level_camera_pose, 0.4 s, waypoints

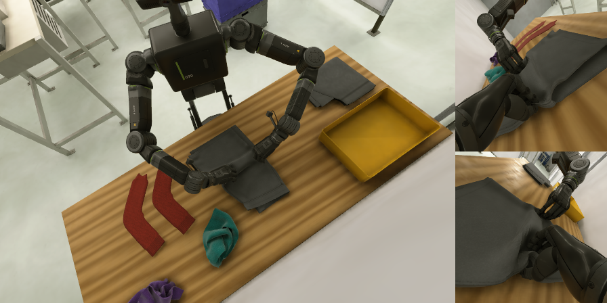R -138 968 304, 9 99 5, 86 -11 51, 44, tips 14 9 124, 21 67 125, 4 68 125, -13 64 121, -28 64 109. L 20 962 400, -15 99 -8, 85 17 50, 0, tips 14 -34 124, 24 -47 125, 4 -48 125, -13 -47 122, -28 -49 109. Base. Camera 1786, -12 91 40, 99 14 0
R466742326509599505586489551044t500500500i500500500m500500500r500500500l500500500 L505741350485599492585517550000t500500500i500500500m500500500r500500500l500500500 B500500500

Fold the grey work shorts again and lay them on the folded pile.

R467744327516598509585482550024t501510500i500494500m500493500r500492500l500492500 Lt503478492i496510495m501505497
